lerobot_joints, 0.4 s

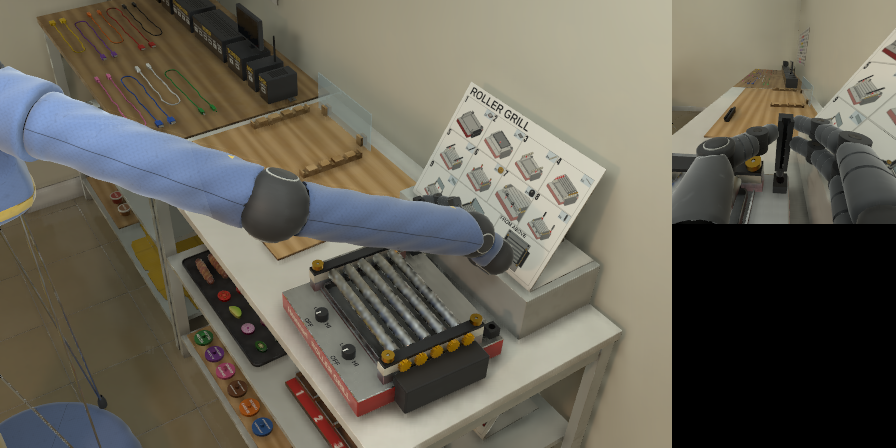R joints 71 57 -99 47 -25 84 129, 865 -573 1077, 18 96 -23, 98 -18 0, 15, tips 0 -18 176, 15 20 177, -15 19 177. Torso joints 907. Base. Camera -150 -1535 2160, 48 61 -63, 78 -62 0
{"j1.pos": 70.9, "j2.pos": 57.2, "j3.pos": -99.5, "j4.pos": 47.1, "j5.pos": -24.7, "j6.pos": 84.4, "j7.pos": 129.4, "grip.pos": 10, "thumb_x.pos": 0.0, "thumb_y.pos": -17.8, "thumb_z.pos": 176.1, "index_x.pos": 15.2, "index_y.pos": 19.7, "index_z.pos": 177.4, "middle_x.pos": -15.2, "middle_y.pos": 19.1, "middle_z.pos": 177.4, "t1.pos": 906.7, "forward.pos": 0.0, "left.pos": 0.0, "turn_left.pos": 0.0}

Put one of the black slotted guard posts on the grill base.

{"j1.pos": 69.2, "j2.pos": 57.4, "j3.pos": -97.6, "j4.pos": 47.2, "j5.pos": -24.3, "j6.pos": 83.2, "j7.pos": 128.6, "grip.pos": 0, "thumb_x.pos": 0.0, "thumb_y.pos": -5.6, "thumb_z.pos": 171.2, "index_x.pos": 15.2, "index_y.pos": 9.5, "index_z.pos": 173.7, "middle_x.pos": -15.2, "middle_y.pos": 9.2, "middle_z.pos": 173.6, "t1.pos": 906.8, "forward.pos": 0.1, "left.pos": -0.1, "turn_left.pos": 0.0}
